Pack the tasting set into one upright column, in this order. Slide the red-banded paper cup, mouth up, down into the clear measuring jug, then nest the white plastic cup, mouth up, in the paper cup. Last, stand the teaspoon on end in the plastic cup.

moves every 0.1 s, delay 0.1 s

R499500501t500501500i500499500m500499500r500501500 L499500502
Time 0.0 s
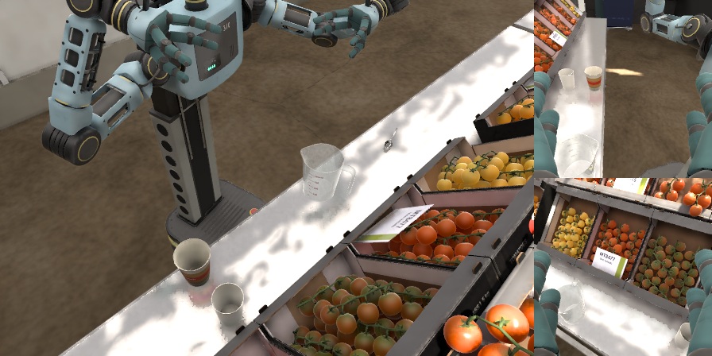C548 R468592413590530469469495405112t519434631i519566631m481566631r481434631e390643407 L544620481422518439438495578112t519566631i519434631m481434631r481566631e551657564

R499508498499499502500t500512500i500488500m500488500r500512500 L502499511500498500500
R497522492499498506500 L506499525500496500500
R496537486498497511500t500511500i500489500m500489500r500511500 L511499540500493500500
R496548481497497515500t500510499i500490499m500490499r500510499 L514500552500491500500
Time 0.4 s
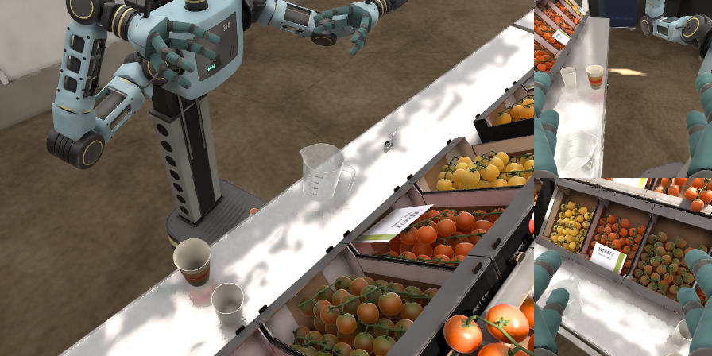C548 R467599409589535471472493404093t519446631i519555632m481555632r481445632e393649407 L546620488425518436434495575112t519566631i519434631m481434631r481566631e550658571

R496555478496496517500t500511500i500490500m500490500r500510500 L515500557500490500500
R495558477496496518500t500511500i500489500m500489500r500511500e502535512 L515500558500490500500
R494559476496496519500t500512500i500489500m500489500r500511500e491530517 L513500552500491500500
R494559475496496520500t500512500i500489500m500489500r500511500e483523519 L510499543500492500500
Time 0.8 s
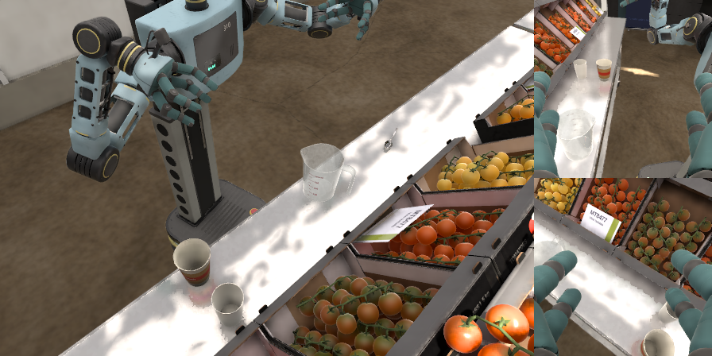C548 R466620401582551473479483404069t519459631i519543631m481543631r481457631e395663411 L552621508434518427425495566112t519566631i519434631m481434631r481566631e546660589

R494559474496496520500t500512500i500489500m500489500r500511500e479516520 L506499529
R494559473496496520500t500512500i500489500m500489500r500511500e479511519 L503500515
R494558472496496520500t500512500i500488500m500488500r500512500e482508516
R494558471496496521500t500507500i500488500m500488500r500512500
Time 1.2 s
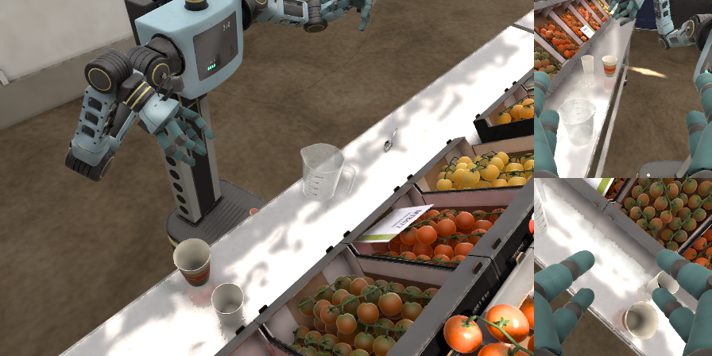C548 R464641391569568475490474404042t519474631i519531632m481531632r481469632e388669418 L554621515437518424422495563112t519566631i519434631m481434631r481566631e544660595

R494557470496495521500t500506500i500489500m500489500r500511500 L499499501
R494555470496495521500i500494500m500494500r500506500
R493553469495495522500t500504499i500495499m500495499r500505499
R494552469495495522500t500509497i500488496m500488496r500512496
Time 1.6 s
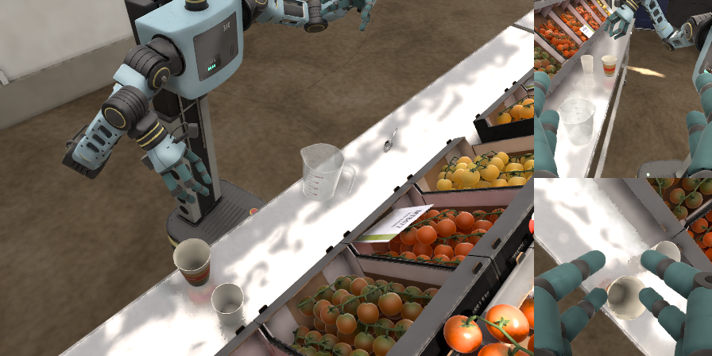C548 R462662380551582475504469405026t519479631i519521631m481521631r481479631e384669420 L554620515437518424422495563112t519566631i519434631m481434631r481566631e544660595

R494550468495495522500t500501500i500499500m500499500r500501500
R494547468495495522500
R494543468495495522500
R494539469495495521500
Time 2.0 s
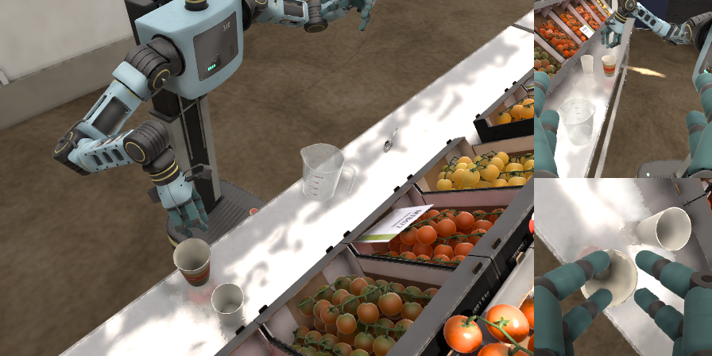C548 R460679369529592473519467407022t519481631i519519631m481519631r481481631e383661417 L554620515437518424422495563112t519566631i519434631m481434631r481566631e544660595

R495533472495496518500t500499500i500501500m500501500r500499500
R495526477496497515500
R496516484497498510500
hold
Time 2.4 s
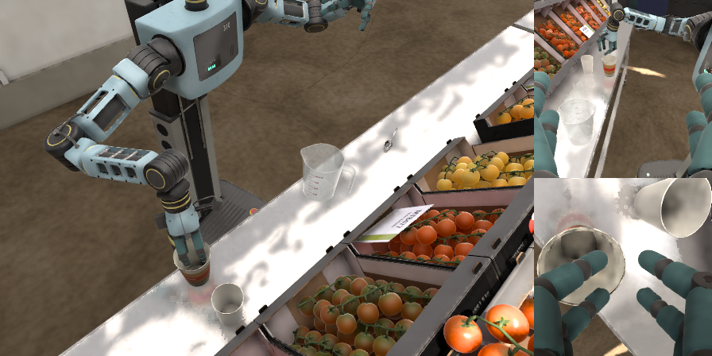C548 R458690360511595470529468410024t519480631i519520631m481520631r481480631e385652412 L554620515437518424423495563112t519566631i519434631m481434631r481566631e544660595

R499501498
R499499500499500500500
hold
L499500501
hold
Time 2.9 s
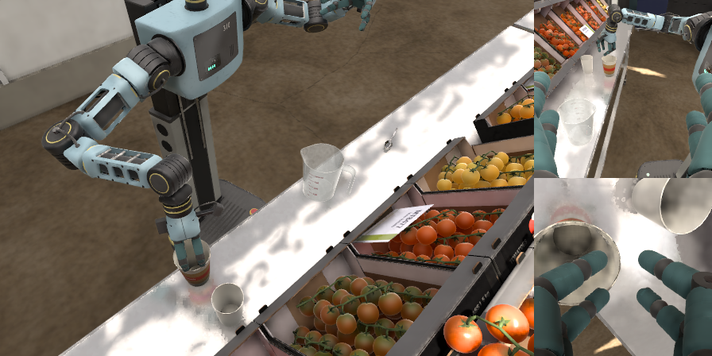C548 R458690359510595469530468410024t519480631i519520631m481520631r481480631e385651412 L554620515437518424423495563112t519566631i519434631m481434631r481566631e544660595

hold
R499499502 L499500502
hold
R499499502
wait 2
R499513502
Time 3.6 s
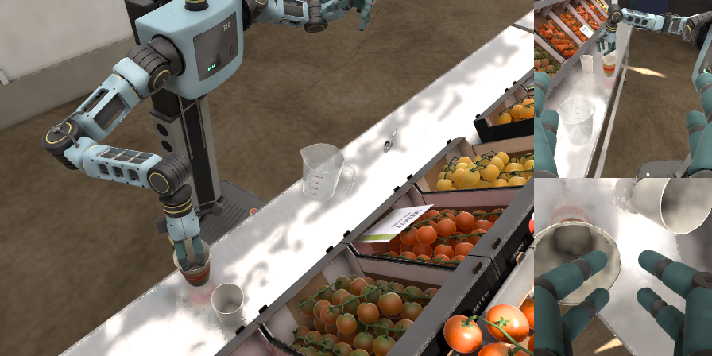C548 R458690359510595469530468410024t519480631i519520631m481520631r481480631e385651412 L554621515437518424423495563112t519566631i519434631m481434631r481566631e544660595

R499527504
R499533505
R499527505
R499516504
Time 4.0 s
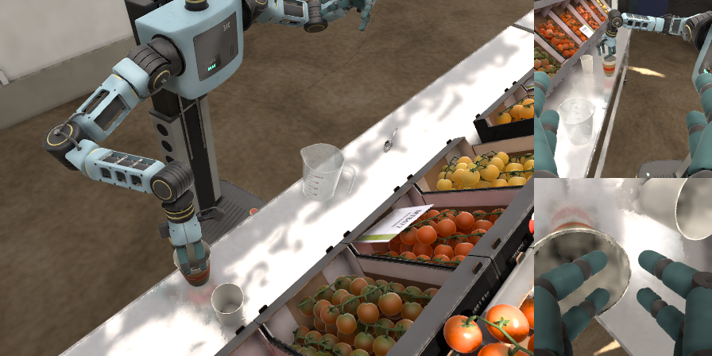C548 R458699360510595469530468410024t519480631i519520631m481520631r481480631e384654413 L554621515437518424423495563112t519566631i519434631m481434631r481566631e544660595

hold
hold
R499500501
hold
Rt500503501i500497500m500498500r500502501
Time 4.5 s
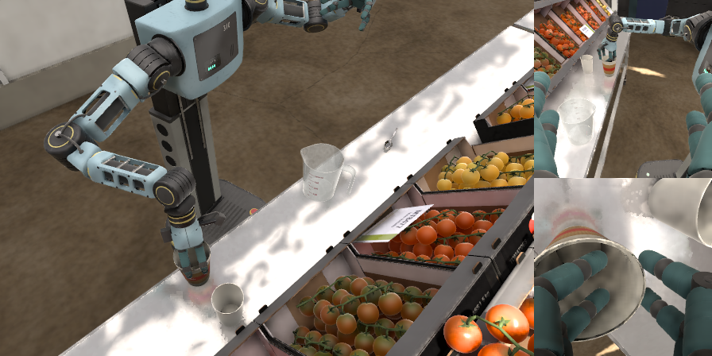C548 R458702361510595469530468410024t519480631i519520631m481520631r481480631e384655413 L554621515437518424423495563112t519566631i519434631m481434631r481566631e544660595

Rt500507498r500506498
Rt500508498
Rt500508497i500497500r500506498
Rt500506498r500505498
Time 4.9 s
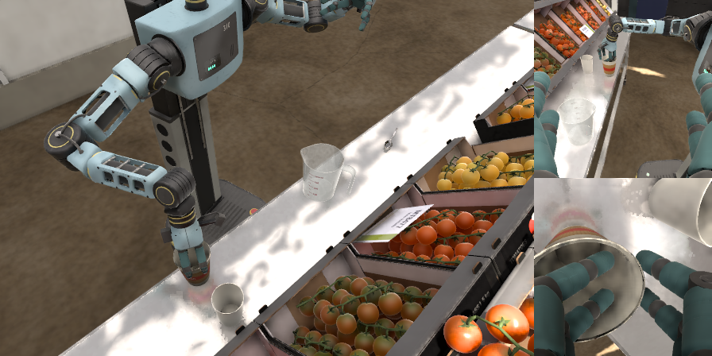C548 R457702361510595469530468410013t519488629i519517631m481518631r481485630e384655413 L554621515437518424423495563112t519566631i519434631m481434631r481566631e544660595

Rt500506499r500505498
Rt500505499r500505498
Rt500505499r500505498
Rt500506499r500505498
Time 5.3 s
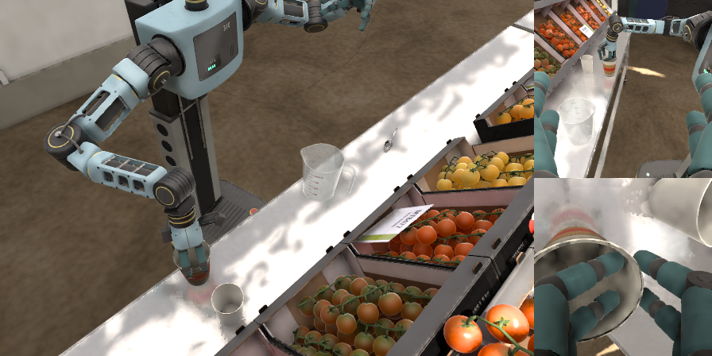C548 R457702361510595469530468410005t519494628i519516631m481518631r481491628e384655413 L554621515437518424423495563112t519566631i519434631m481434631r481566631e544660595

Rt500506499r500505498
Rt500506498r500505498
Rt500507497i500499500r500505498
Rt500508495i500497499r500505497
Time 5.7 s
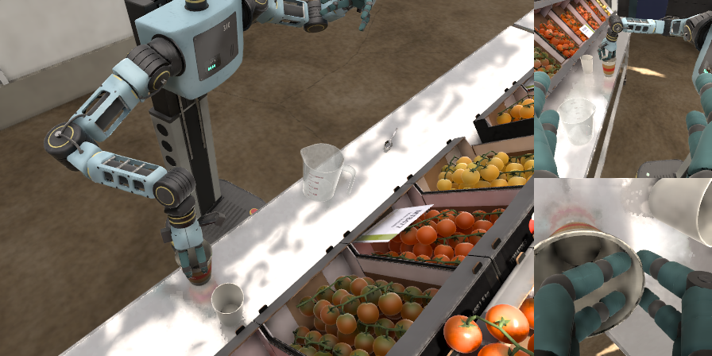C548 R457702361510595469530468410001t519500627i519517632m481518631r481496626e384655413 L554621515437518424423495563112t519566631i519434631m481434631r481566631e544660595

Rt500508495i500495499r500505498
Rt500508495r500505497
Rt500507496r500505497e504515503
Rr500505497e508531508
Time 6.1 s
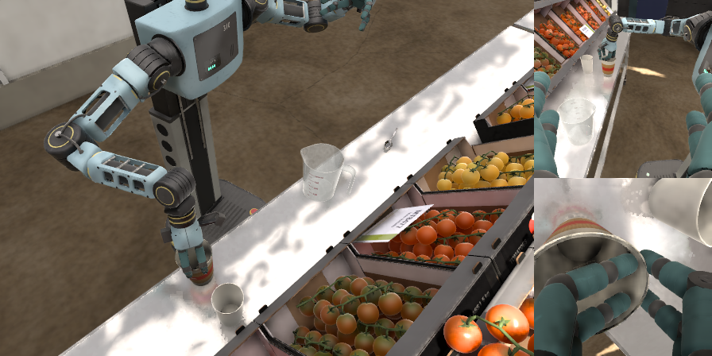C548 R457702361510595469530468410000t518504624i519519632m481518631r481499624e384656414 L554621515437518424423495563112t519566631i519434631m481434631r481566631e544660595

Re514543511
Re520546513
Re525546514
Re529544516
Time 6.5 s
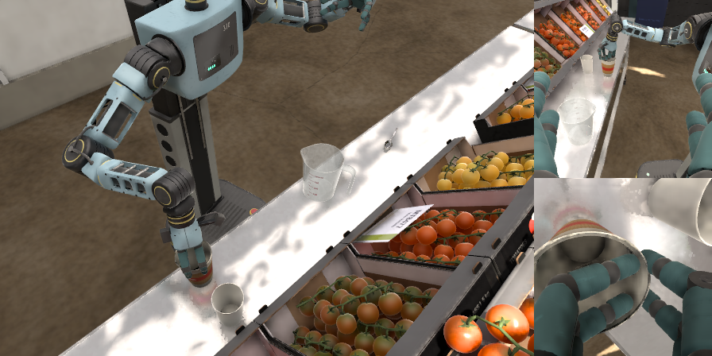C548 R457702361511595469530468410000t518505624i519519632m481519631r481501623e390672418 L554621515437518424423495563112t519566631i519434631m481434631r481566631e544660595

R500499501e530538515
R500493501e519518506
R500485502e504497495
R502475504499499500500e493480486
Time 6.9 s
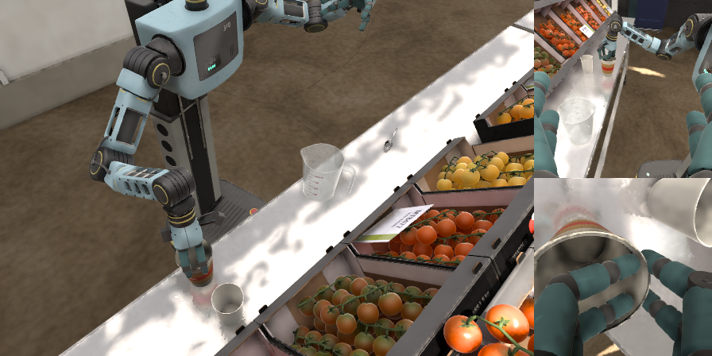C548 R458700361511595469530468410000t518505624i519519632m481519631r481501623e397680421 L554621515437518424423495563112t519566631i519434631m481434631r481566631e544660595

R507468508499498500500e489470481
R517466517499495500500e489462478
R528468526500492499500e491455476
R538472535500489499500e495449475
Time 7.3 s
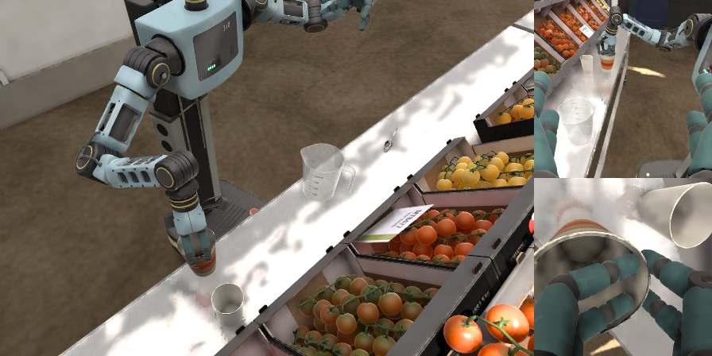C548 R463689366512594468535466413000t518505624i519519632m481519631r481501623e393667414 L554620515437518424423495563112t519566631i519434631m481434631r481566631e544660595

R543475540500488499500e505452476
R545477543500488499500e519472480
R545477543500487498500
R547476544500487498500e542504487
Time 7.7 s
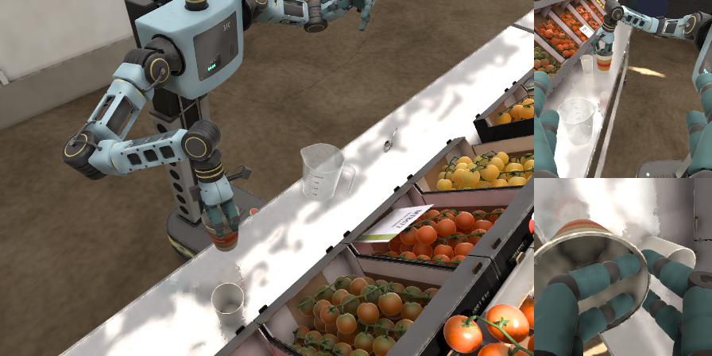C548 R479680380517594470547465419000t518505624i519519632m481519631r481501623e399656406 L554621515437518424423495563112t519566631i519434631m481434631r481566631e544660595

R548476544500486498500e546500488
R548475544499486498500e548494489
R547476544499486498500e550489491
R547476544499487498500e549484492
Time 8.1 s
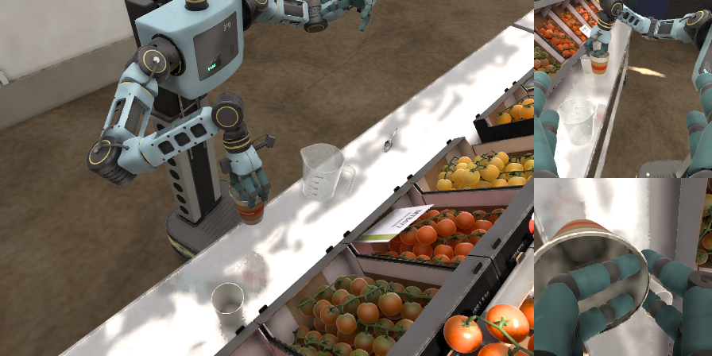C548 R496672395523593472559464428000t518505624i519519632m481519631r481501623e415655403 L554621515437518424423495563112t519566631i519434631m481434631r481566631e544660595

R548477544500487498500e551479495
R548478544500487498500e550474498
R548480544500487499500e548472501
R548482545499487498500e547472505
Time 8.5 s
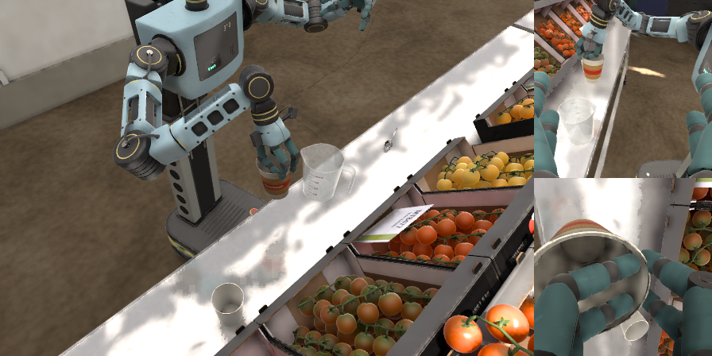C548 R513665411528593475569463438000t518505624i519519632m481519631r481501623e433647401 L554621515437518424423495563112t519566631i519434631m481434631r481566631e544660595

R549485545499487498500e549476510 L498499501
R549488545499488498500e551485516
R548491545500488498500
R545493542500489498500
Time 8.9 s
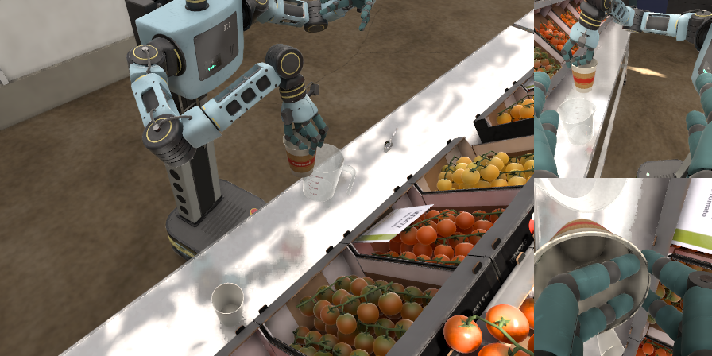C548 R530660426532592478577461449000t518505624i519519632m481519631r481501623e450640406 L554620515437518424423495563112t519566631i519434631m481434631r481566631e544659595

R540496538500490499500
R533497532499492499500
R526499526499494498500
R515499516500496498500
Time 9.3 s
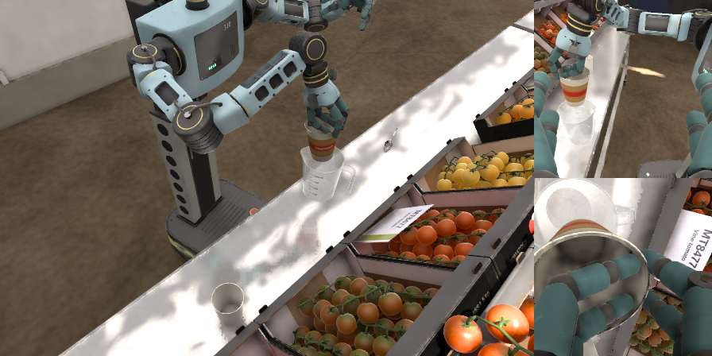C548 R543659438534592481581461457000t518505624i519519632m481519631r481501623e463638414 L554620515437518424423495563112t519566631i519434631m481434631r481566631e543659595

R506500507
hold
R499500500
hold
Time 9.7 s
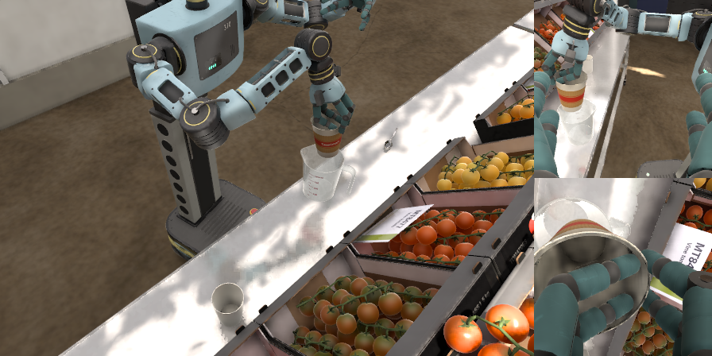C548 R545659440536592482582460458000t518505624i519519632m481519631r481501623e464638415 L554620515437518424423495563112t519566631i519434631m481434631r481566631e543659595

hold
hold
hold
R498500499
hold
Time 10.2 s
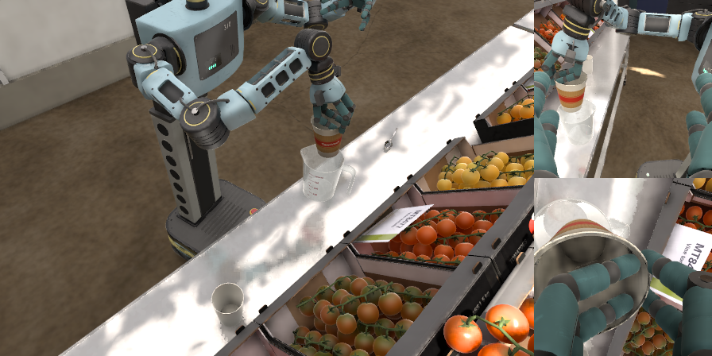C548 R546660440536592482582460458000t518505624i519519632m481519631r481501623e464638415 L554620515437518424423495563112t519566631i519434631m481434631r481566631e543659595

hold
R498499499
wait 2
R497516500499500499500
R497533500498500499500
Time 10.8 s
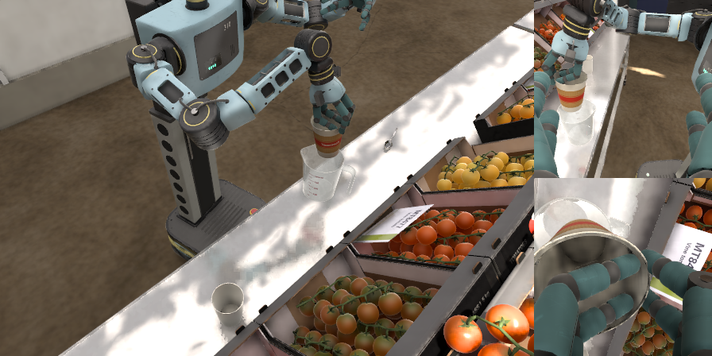C548 R545661440536591481581459458000t518505624i519519632m481519631r481501623e464639414 L554620515437518424423495563112t519566631i519434631m481434631r481566631e543659595

R496551500497500498500
R497559500497500498500
R497562501
R497559500499500499500e491528500
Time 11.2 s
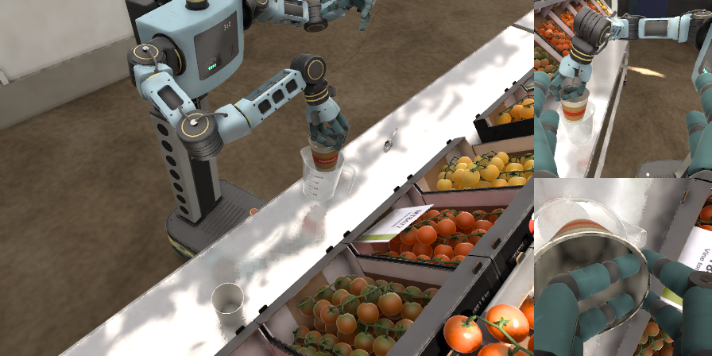C548 R545681440538590478581457460000t518505624i519519632m481519631r481501623e460647413 L554620515437518424423495563112t519566631i519434631m481434631r481566631e543659595

R497549500e494524502
R498538500
R498527500
R498520500
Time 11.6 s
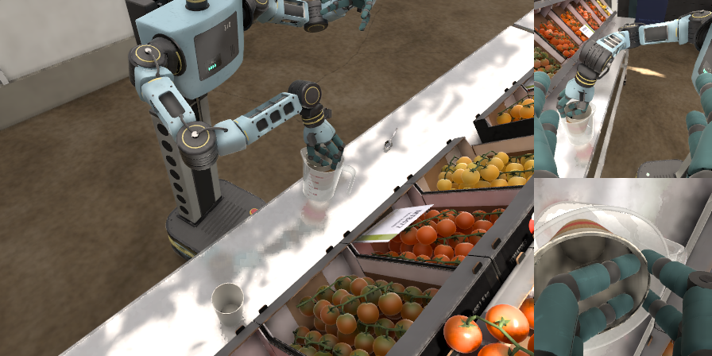C548 R545696440538590478580456460000t518505624i519519632m481519631r481501623e458654413 L554620515437518424423495563112t519566631i519434631m481434631r481566631e544660595

R498511500
hold
hold
hold
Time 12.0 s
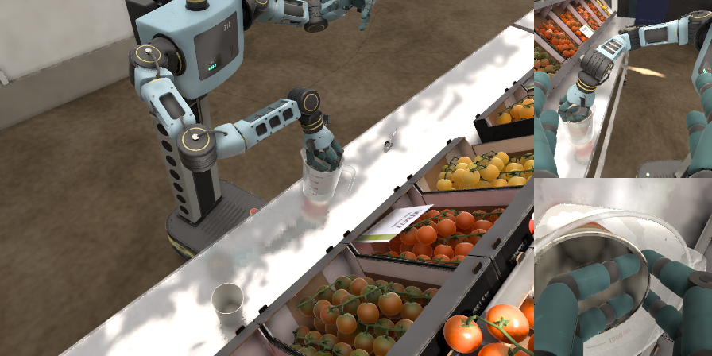C548 R545699440538590478580456460000t518505624i519519632m481519631r481501623e458656414 L554620515437518424423495563112t519566631i519434631m481434631r481566631e544660595

Rt500493504i500501500r500496502
Rt500492505i500499500m500498499r500495503
Rt500492505i500499500m500497499
Rt500491504m500498500r500495503
Rt500494502i500501500m500499500r500495502
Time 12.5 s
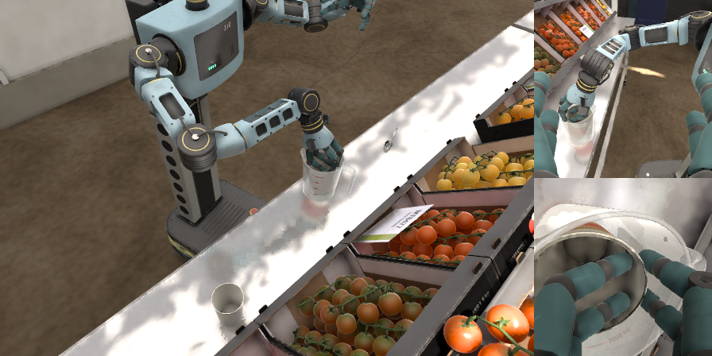C548 R545699440538590478580456460005t518498629i519519632m481518631r481497625e458656414 L554620515437518424423495563112t519566631i519434631m481434631r481566631e544660595

Rt500495501i500501500m500501500r500495502
Rt500495500m500501500r500495502
Rt500495500r500495502
Rt500495501
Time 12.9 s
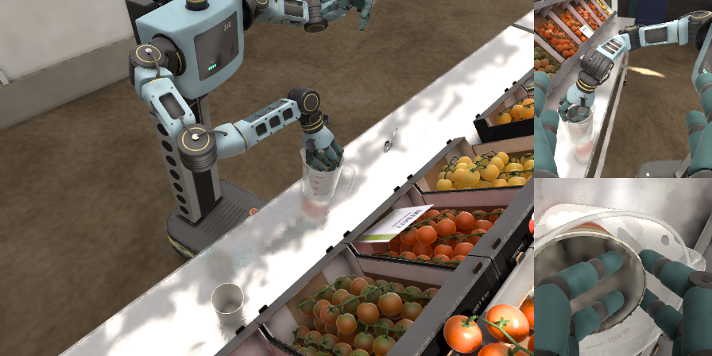C548 R545699440538590478580456460013t518491630i519520632m481518631r481492628e458656414 L554620515437518424423495563112t519566631i519434631m481434631r481566631e544660595

Rt500495501
Rr500498501
Rr500499501
hold
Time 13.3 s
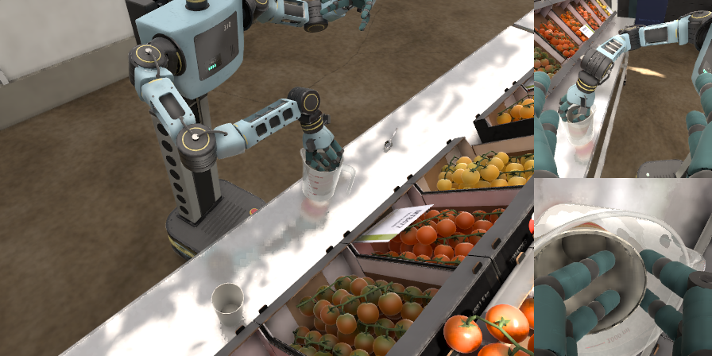C548 R545699440538590478580456460019t518485631i519520632m481518631r481488629e458656414 L554620515437518424423495563112t519566631i519434631m481434631r481566631e544660595

R499498500r500499501
R499491500r500499501
R499481500
R499468500r500499501
R498457497500501500500r500499501
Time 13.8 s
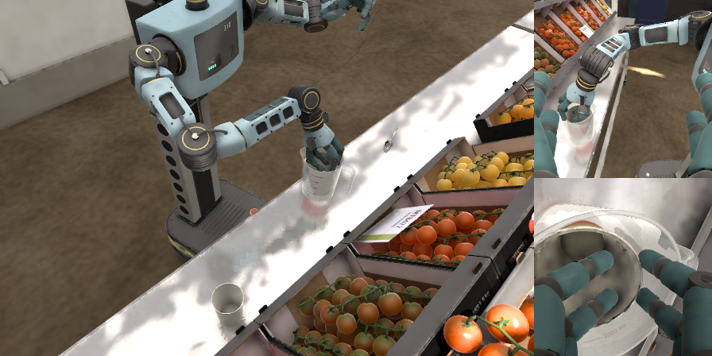C548 R545695440538590478580456460019t518485631i519520632m481518631r481487630e458653413 L554620515437518424423495563112t519566631i519434631m481434631r481566631e544660595

R491455486500503501500
R482459472501505501500
R473474457502507501500
R466489447502508501500
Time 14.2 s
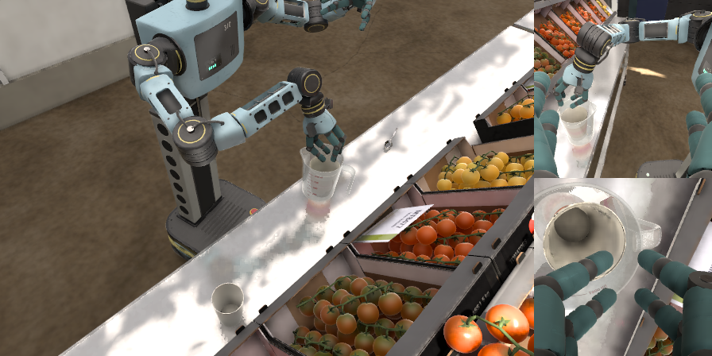C548 R541680434537590477579457456019t518485631i519520632m481518631r481486631e454647409 L554621516437518424423495563112t519566631i519434631m481434631r481566631e544660595

R463500443502509502500e459502482
R463505442502510502500
R464507443502511502500
R464507443502511502500
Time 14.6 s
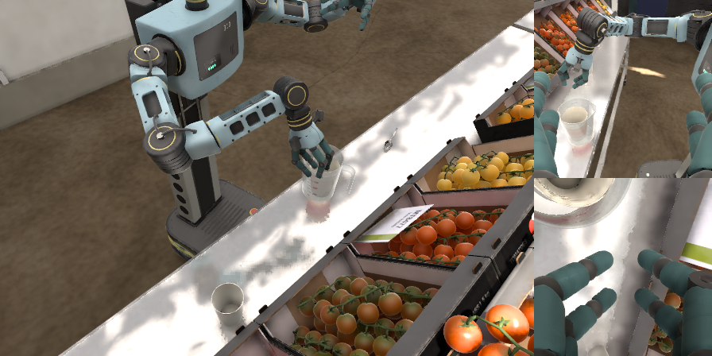C548 R529680414533591476574460447019t518485631i519520632m481518631r481486631e439647403 L554620515437518424423495563112t519566631i519434631m481434631r481566631e544660595

R463508443502511502500
R463508443502511502500
R463509443502512502500
R464508443502512502500
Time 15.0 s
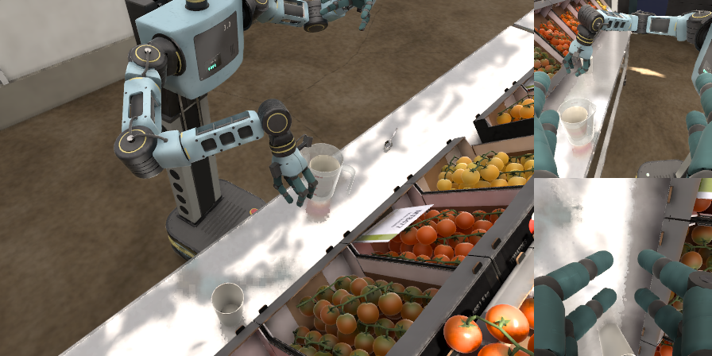C548 R516683393527593475567463436019t518485631i519520632m481518631r481486631e425646400 L554620515437518424423495563112t519566631i519434631m481434631r481566631e544660595

R464508444502511502500
R464508444502511502500 L499500501
R464508444502511502500
R464508444502511502500
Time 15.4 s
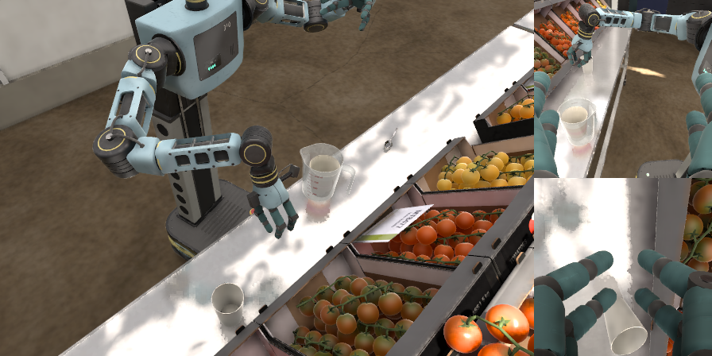C548 R504686373521594475558467426019t518485631i519520632m481518631r481486631e416645400 L554620515437518424423495563112t519566631i519434631m481434631r481566631e544660595

R464509444501511502500
R464509444501511502500
R465508445501511502500
R467507449501510502500
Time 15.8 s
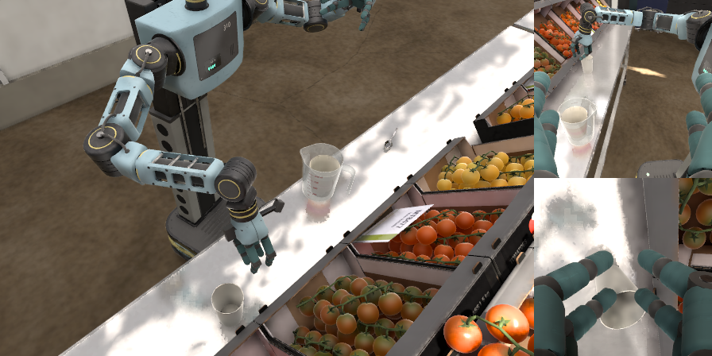C548 R491689352516595475549470418019t518485631i519520632m481518631r481486631e414644400 L554620515437518424423495563112t519566631i519434631m481434631r481566631e543660595

R471506456501509501500
R477505466501507501500
R486503480
hold
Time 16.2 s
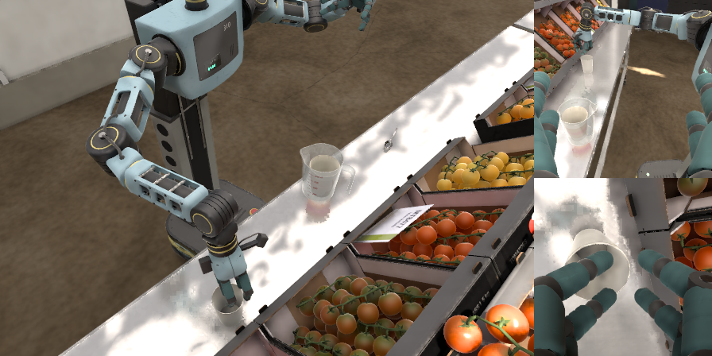C548 R481692337512596476540473413019t518485631i519520632m481518631r481486631e417644400 L554620515437518424423495563112t519566631i519434631m481434631r481566631e543660595

R499499499
hold
hold
hold
hold
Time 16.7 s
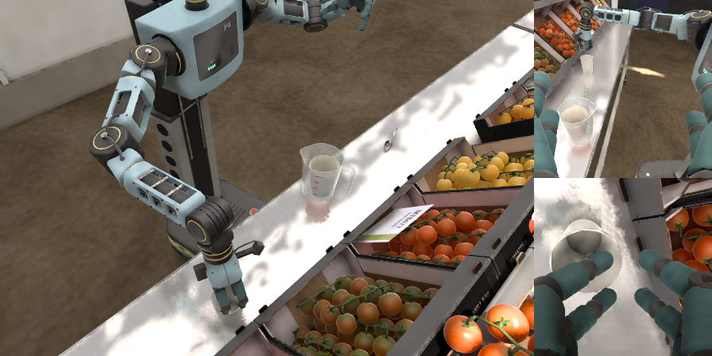C548 R481692336511596475540473412019t518485631i519520632m481518631r481486631e417644400 L554620515437518424423495563112t519566631i519434631m481434631r481566631e543660595

R500499501
R501499502
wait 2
R499499501
hold
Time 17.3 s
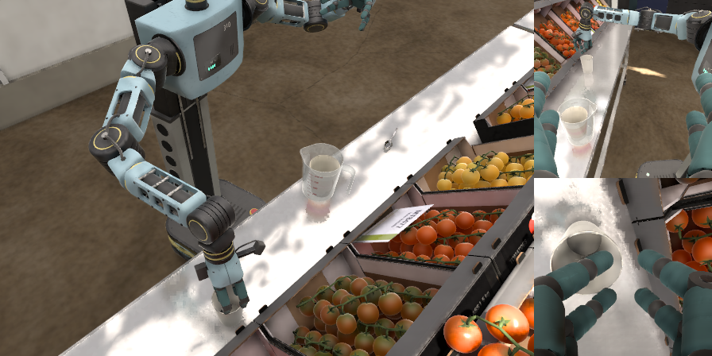C548 R481692336511596475540473412019t518485631i519520632m481518631r481486631e417645400 L554620515437518424423495563112t519566631i519434631m481434631r481566631e544660595

hold
R498513501500501500500t500497500i500499499r500495500
R498527501
R497533503
R497528503
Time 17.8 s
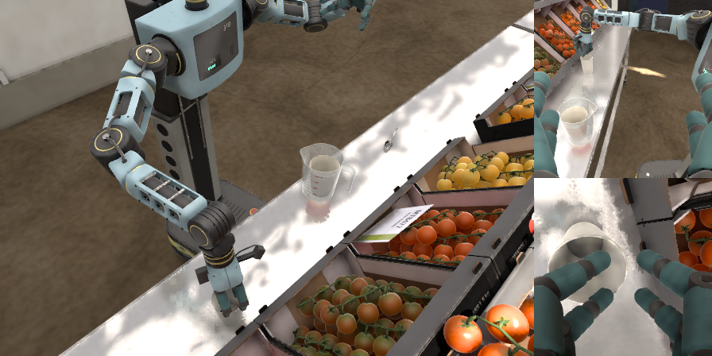C548 R481699336511596475539473412021t518482631i519519632m481518631r481482631e417647400 L554620515437518424423495563112t519566631i519434631m481434631r481566631e543660595

R497517503
hold
R499501502
hold
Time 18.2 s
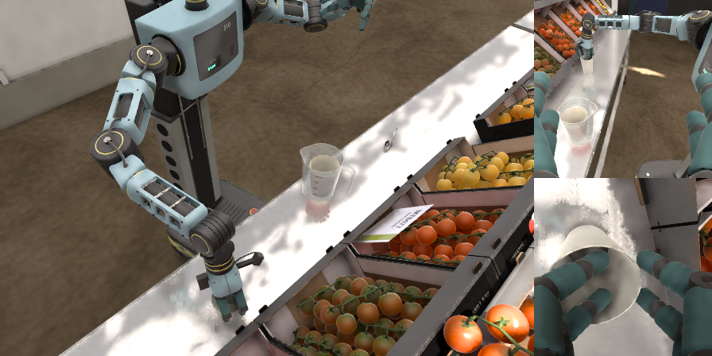C548 R480704337511596475539473412021t518482631i519519632m481518631r481481631e416648401 L554620515437518424423495563112t519566631i519434631m481434631r481566631e543660595

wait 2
Rt500506499i500497500m500497500r500505498
hold
Rt500506499i500497500r500506498
Rt500506499i500497500r500505498
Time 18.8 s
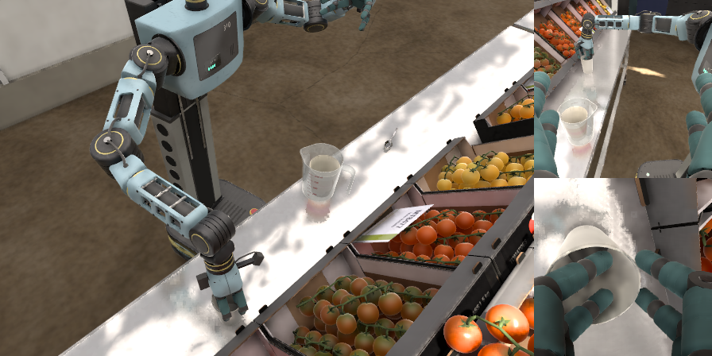C548 R480704337511596475539473412014t518487630i519517631m481516631r481485630e416648401 L554620515437518424423495563112t519566631i519434631m481434631r481566631e544660595

Rt500506499i500496500r500505498
Rt500506499r500505498
Rt500506498r500505498
Rt500507498i500497499r500505498
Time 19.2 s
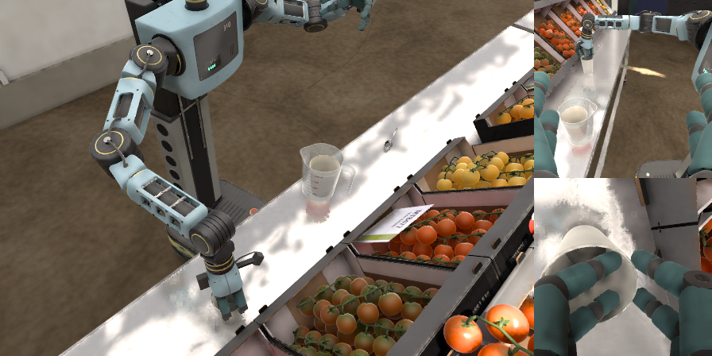C548 R480704337511596475539473412005t518493630i519514632m481515631r481490628e416648401 L554620515437518424423495563112t519566631i519434631m481434631r481566631e544660595

Rt501507497r500505497
Rt501507497i500496498r500505497
Rt501508496i500494498r500505497
Ri500494498
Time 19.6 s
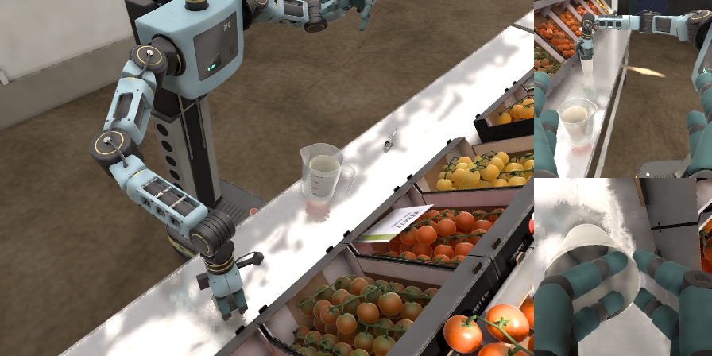C548 R480704337511596475539473412003t519497628i519515632m481515631r481494626e416648401 L554620515437518424423495563112t519566631i519434631m481434631r481566631e544660595

Rt500508496i500494498r500505497
R500498501
R500493501
R500485502
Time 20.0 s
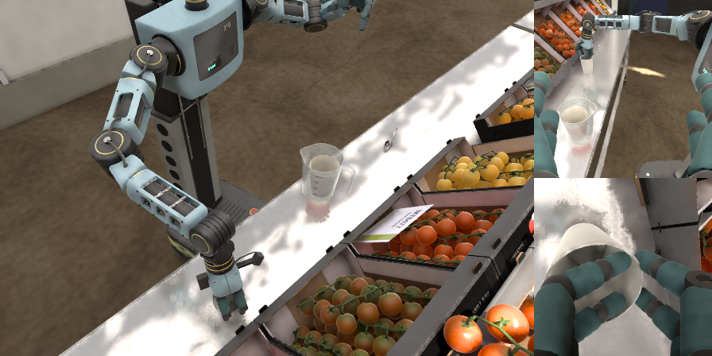C548 R480703337511596475539473412002t519499627i519517632m481516631r481495625e416648401 L554620515437518424423495563112t519566631i519434631m481434631r481566631e543660595

R501476504
R504470509500498500500
R511468519500496500500
R518470530500494500500
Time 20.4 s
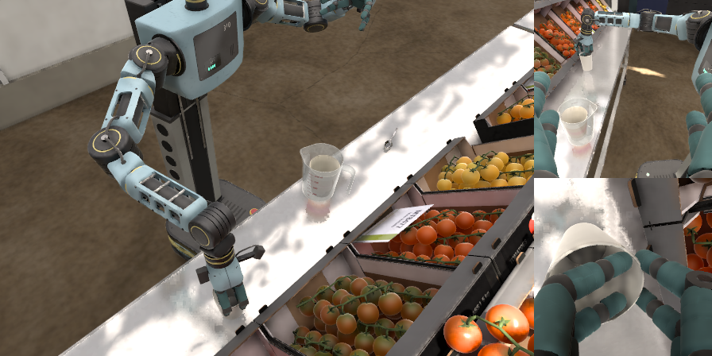C548 R482695338511596475540473413001t519500627i519517632m481516631r481495625e415645400 L554620515437518424423495563112t519566631i519434631m481434631r481566631e543660595

R524473541499492500500
R529476548500491500500
R531478552500490499500
R532479552500490499500
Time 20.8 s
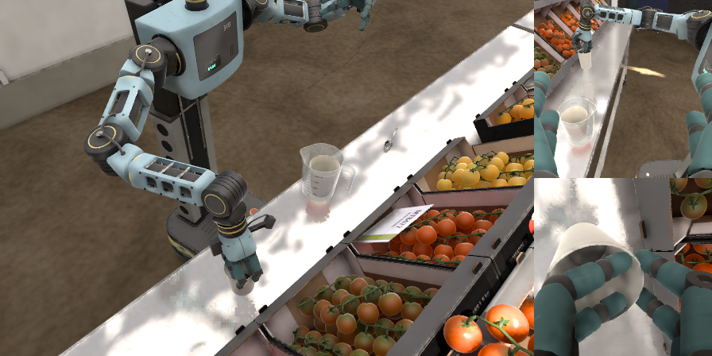C548 R490686352514596475548472417001t519500627i519517632m481516631r481495625e415644400 L554620515437518424423495563112t519566631i519434631m481434631r481566631e544660595

R532479553500489499500
R532479553501489500500
R533479553501489500500
R533479553500490500500
